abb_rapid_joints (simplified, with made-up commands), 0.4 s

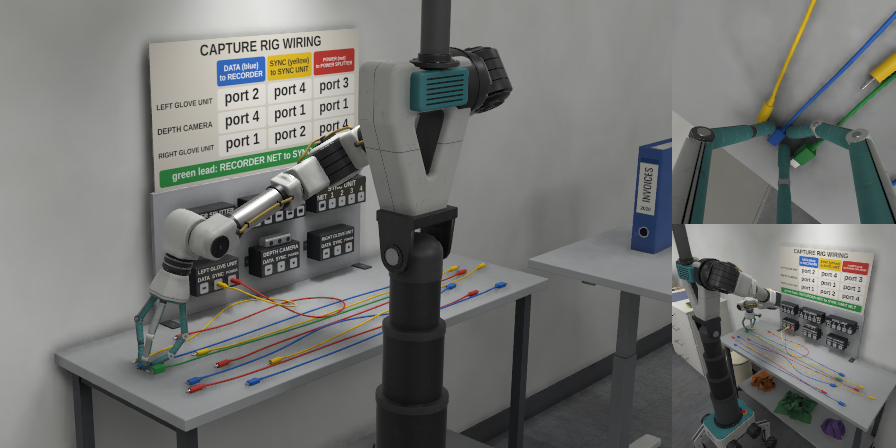R joints 60 -5 -106 77 54 -56 -93, 472 281 9, 12 28 -95, -98 -10 -16, 19, tips 0 -19 199, 8 5 195, -17 10 199. Torso joints 486. Base. Camera -1193 1428 843, 68 -69 -26, -71 -70 1
MoveAbsJ [60.0,-5.3,-105.9,76.6,53.7,-56.4,-92.5], v10, fine, tool0;
g_MoveTo 19.2;
Set_thumb [0.0,-18.9,199.4];
Set_index [8.4,5.1,194.6];
Set_middle [-16.6,9.8,199.0];
Set_torso [485.8];
Set_base [0.0,0.0,0.0];

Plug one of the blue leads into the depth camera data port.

MoveAbsJ [59.3,-6.0,-106.4,74.7,53.8,-55.6,-93.0], v20, fine, tool0;
g_MoveTo 18.5;
Set_thumb [0.0,-17.4,199.5];
Set_index [14.3,8.0,199.9];
Set_middle [-12.0,7.2,199.6];
Set_base [0.1,0.0,0.0];
